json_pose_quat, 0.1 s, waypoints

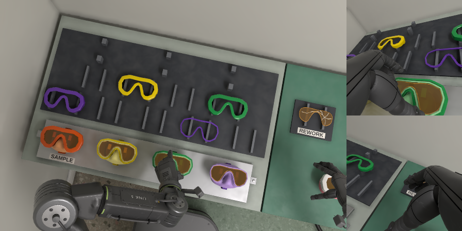R 482 -319 191, -1 46 -89, 100 3 0, 81, tips 12 -9 104, 18 87 105, 3 88 106, -10 88 102, -23 85 88. L 444 91 105, 19 -22 -96, -80 -60 -2, 51, tips 12 4 105, 12 -83 106, 5 -37 62, -8 -34 55, -18 -33 50. Base. Camera 446 114 1146, 14 2 -99, 21 -98 1
{"right": {"position": [0.482, -0.319, 0.191], "rotation": [0.169, -0.678, -0.696, -0.163], "gripper": 0.081, "thumb": [0.012, -0.009, 0.104], "index": [0.018, 0.087, 0.105], "middle": [0.003, 0.088, 0.106], "ring": [-0.010, 0.088, 0.102], "little": [-0.023, 0.085, 0.088]}, "left": {"position": [0.444, 0.091, 0.105], "rotation": [0.055, 0.885, -0.442, 0.136], "gripper": 0.051, "thumb": [0.012, 0.004, 0.105], "index": [0.012, -0.083, 0.106], "middle": [0.005, -0.037, 0.062], "ring": [-0.008, -0.034, 0.055], "little": [-0.018, -0.033, 0.050]}, "base": [0.000, 0.000, 0.000]}

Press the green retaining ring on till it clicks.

{"right": {"position": [0.483, -0.319, 0.190], "index": [0.018, 0.086, 0.105], "ring": [-0.010, 0.089, 0.102], "little": [-0.023, 0.086, 0.087]}, "left": {"position": [0.444, 0.090, 0.105], "rotation": [0.055, 0.884, -0.444, 0.135], "thumb": [0.012, 0.003, 0.105], "middle": [0.005, -0.037, 0.061], "little": [-0.017, -0.033, 0.049]}}
